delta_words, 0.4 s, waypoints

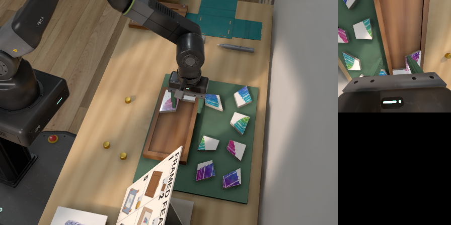R 60 965 818, 0 100 0, -97 0 25, 69. Base. Camera 1039, 0 77 63, 100 0 0

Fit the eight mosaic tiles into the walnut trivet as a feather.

R right 119 down 3 near 98 cw 6 B500500500
